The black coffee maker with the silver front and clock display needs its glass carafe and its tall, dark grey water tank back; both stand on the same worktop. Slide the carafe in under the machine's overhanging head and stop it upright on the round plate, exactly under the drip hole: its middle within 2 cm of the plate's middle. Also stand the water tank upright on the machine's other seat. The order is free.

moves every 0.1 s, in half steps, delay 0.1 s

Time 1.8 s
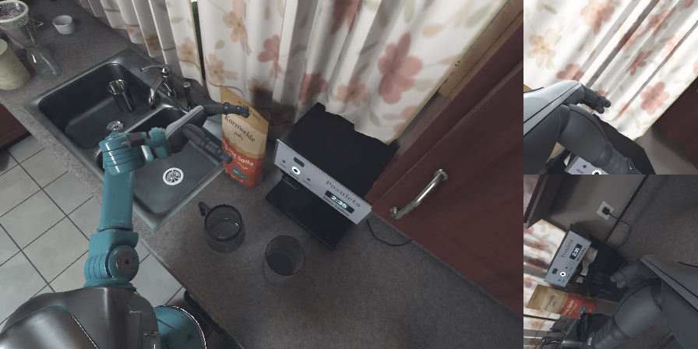C559 R512658228459500591582543537096t515488623i521606624m504606625e492704131 L495615342597508476475511404096t515512623i521394624m504394625e413672364

hold
R500496500 L500496500
R497486500e497486500 L497488500e494486500
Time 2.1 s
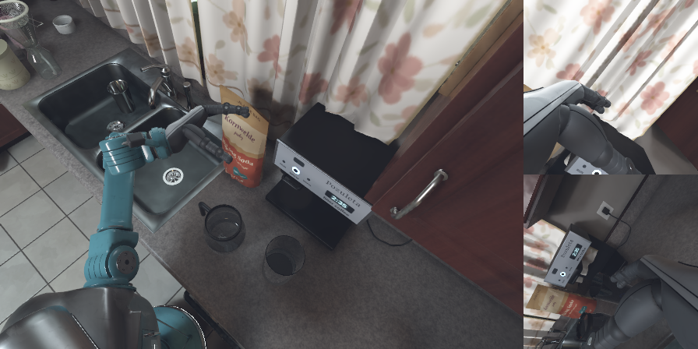C559 R512658227459500591582543537096t515488623i521606624m504606625e492704131 L495615342597508476475511404096t515512623i521394624m504394625e413672364

R497474500e492474499 L494476500e489474499
R496464498e487464501 L494464500e485462498
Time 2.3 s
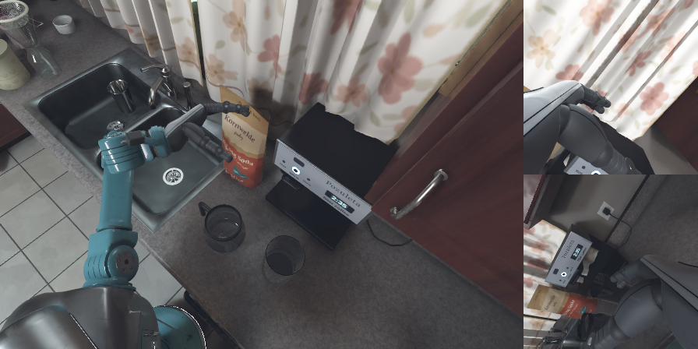C559 R512656227459500591582543537096t515488623i521606624m504606625e492703131 L495613342597508476475511404096t515512623i521394624m504394625e412670364

R497458500e489456502 L496454498e480450496
R500448500e491450505 L500448500500500500500e475440493
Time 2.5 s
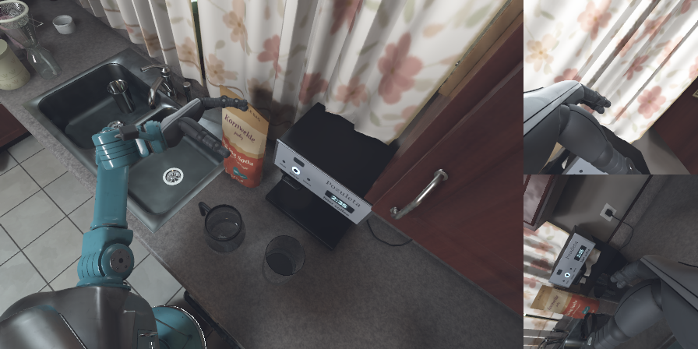C559 R511652227459500591583542537096t515488623i521606624m504606625e491699131 L494609342597508476475511404096t515512623i521394624m504394625e410666363

R500448500e491450505 L500450500e475440493
R499454501e489454502 L497456500e480448496
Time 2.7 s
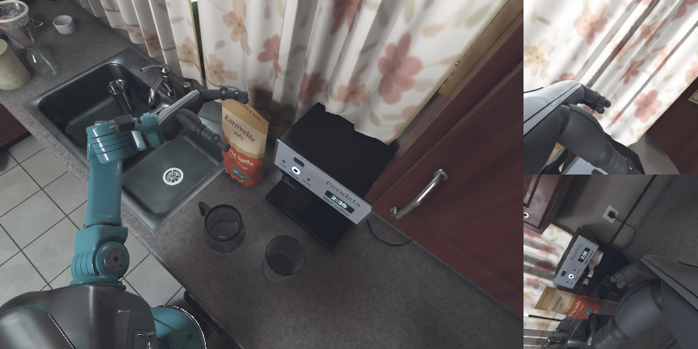C559 R512646227459500591582543537096t515488623i521606624m504606625e490693131 L494603342597508476475511404096t515512623i521394624m504394625e408659363

R499458501e489454502 L500456500e483448496
R500460500e487456501 L501458501e485452498
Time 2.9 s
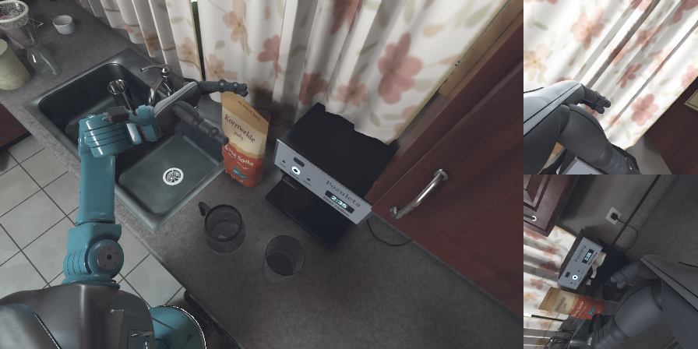C559 R511641227459500591582542537096t515488623i521606624m504606625e489688132 L493598341597508476475511404096t515512623i521394624m504394625e406653362

R501460499e487458501 L500460500e485452498
R501458499e489456502 L500458500e485450498
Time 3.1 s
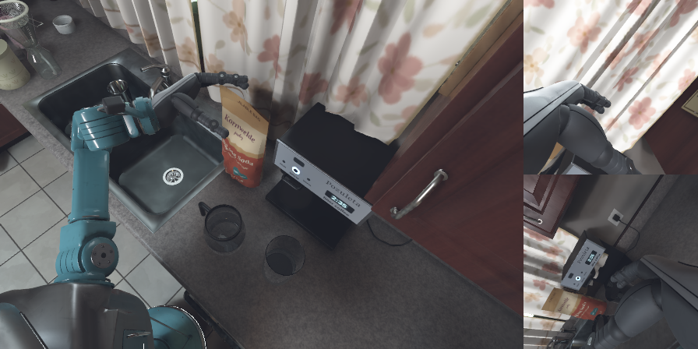C559 R511637227459500591582543537096t515488623i521606624m504606625e488683132 L493594342597508476475511404096t515512623i521394624m504394625e404648362

R500456500e489454502 L500456500e483448496
R500458500e490454501 L503458500e486448496
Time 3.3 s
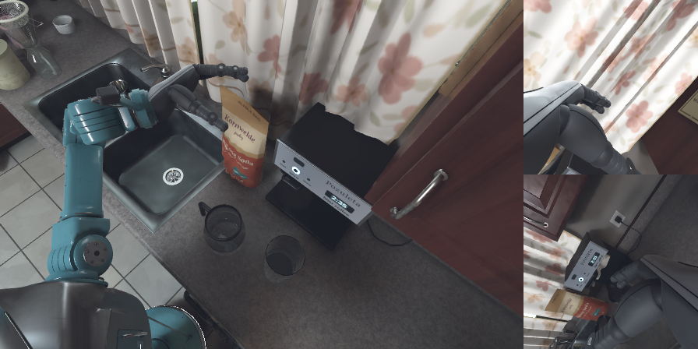C559 R511632227459500591582543537096t515488623i521606624m504606625e487679132 L493589342597508476475511404096t515512623i521394624m504394625e402642361

R501458501e491456502 L501458499e486450496
R503460500e491456502 L501458499e486450496
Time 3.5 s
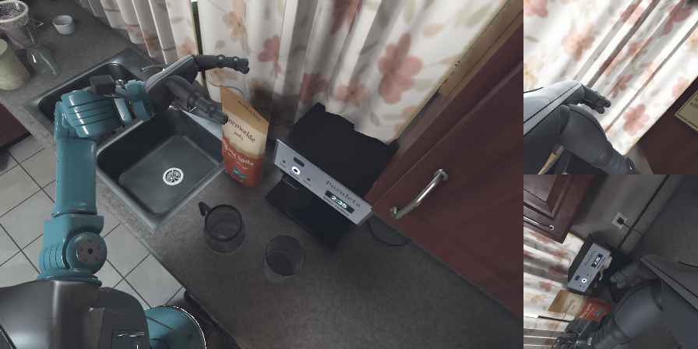C559 R511628227459500591582543537096t515488623i521606624m504606625e486674132 L494585342597508476475511404096t515512623i521394624m504394625e401637361

R501460501e491458502 L500458500e487452498
R500460500e491458502 L501460501e489452496
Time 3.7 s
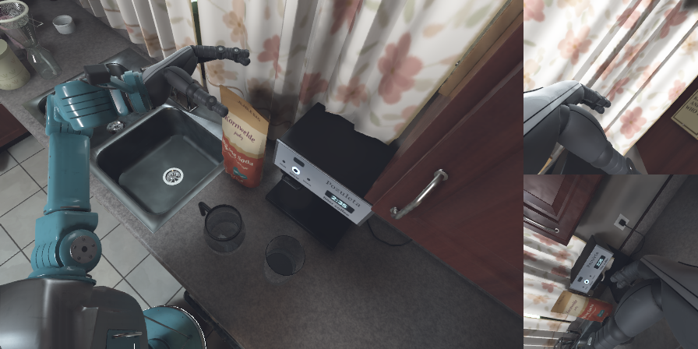C559 R512623227459500591582543537096t515488623i521606624m504606625e485669133 L494580341597508476475511404096t515512623i521394624m504394625e399631361

R500462500e491458502 L501462501e490454498
R503460500e491456502 L503460500e490452498
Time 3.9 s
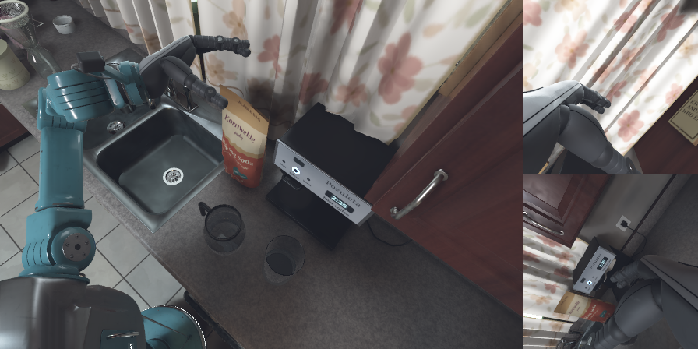C559 R512619227459500591582543537096t515488623i521606624m504606625e484664133 L494576342597508476475511404096t515512623i521394624m504394625e398626360

R503458500e493454501 L503458500e492450497
R501462499e493458501 L501462501e493454498
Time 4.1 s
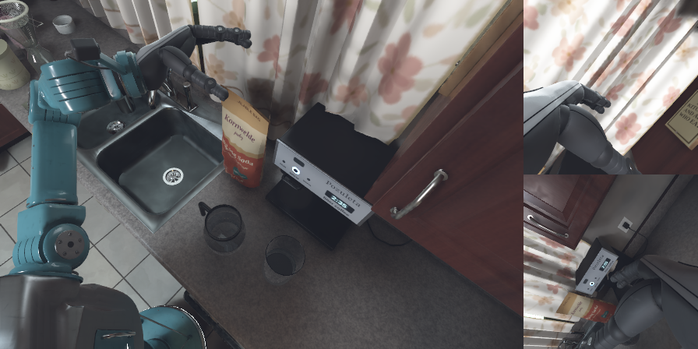C559 R512614228459500591582543537096t515488623i521606624m504606625e483660133 L494571342597508476475511404096t515512623i521394624m504394625e397621360

R501470499e490464498 L501472499e496464501
R501482501e492476499 L501482499e500476503
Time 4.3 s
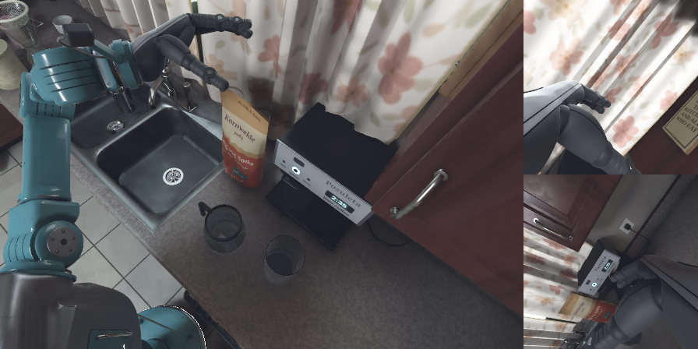C559 R512611227459500591582543537096t515488623i521606624m504606625e482655133 L494567342597508476475511404096t515512623i521394624m504394625e396616360

L503494500
hold
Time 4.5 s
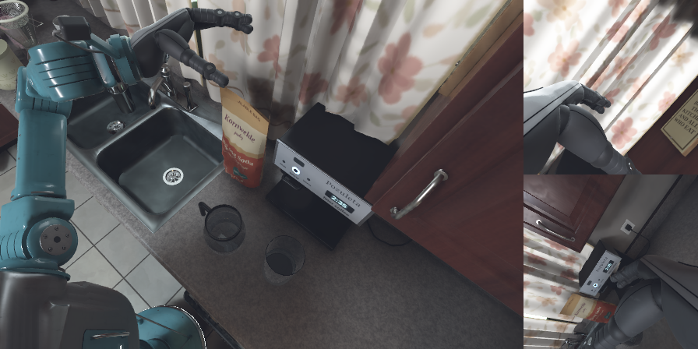C559 R512609228459500591582543537096t515488623i521606624m504606625e481652133 L494566341597508476475511404096t515512623i521394624m504394625e396613360

hold
hold
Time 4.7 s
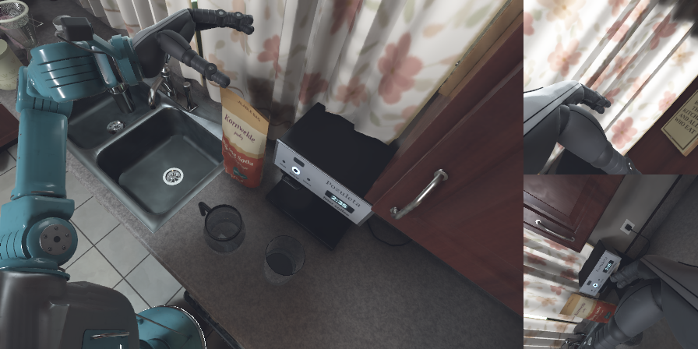C559 R512610228459500591582543537096t515488623i521606624m504606625e481652133 L495567342597508476475511404096t515512623i521394624m504394625e396613360

hold
hold
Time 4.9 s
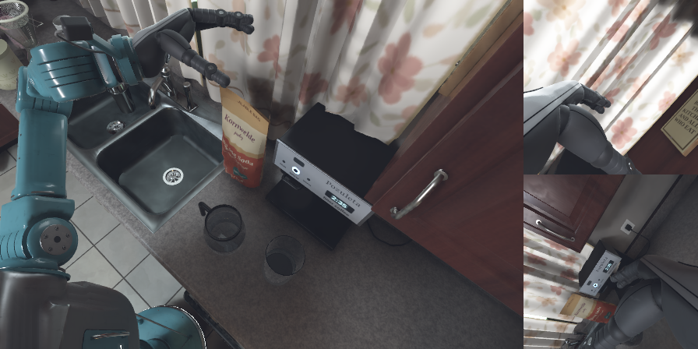C559 R512609228459500591582543537096t515488623i521606624m504606625e481652133 L495566341597508476475511404096t515512623i521394624m504394625e396613360

Lt500504499i500495498m500498499
Lt497512494i500486493m500491495
Lt501519488i500483489m500484490
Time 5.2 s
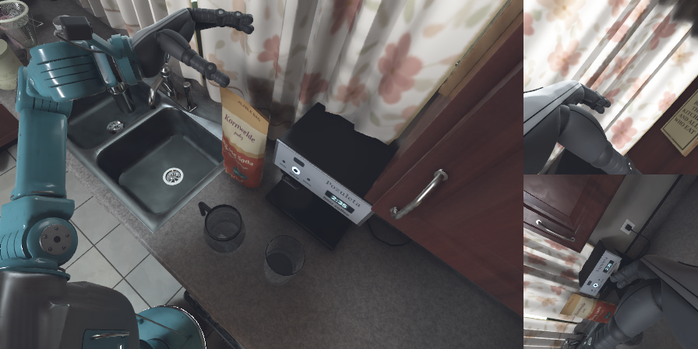C559 R512609228459500591582543537096t515488623i521606624m504606625e481652133 L495566342597508476475511404096t515513623i521393624m504393625e396613360

Lt502519486i500481485m500484488
Lt501513489m500485488
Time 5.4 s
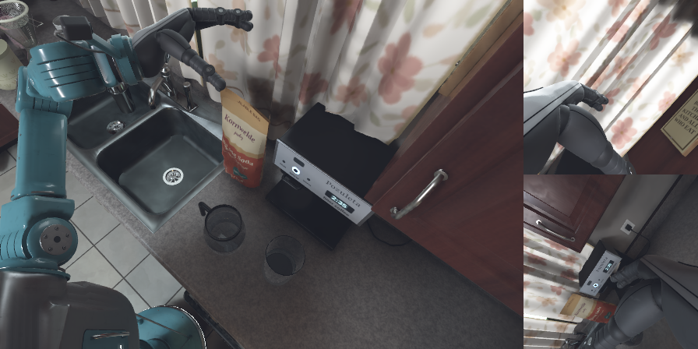C559 R512609228459500591582543537096t515488623i521606624m504606625e481652133 L495566342597508476475511404096t514523618i521384619m504386621e396613360

Lt500507494i500492492m500490492
Lt497503497
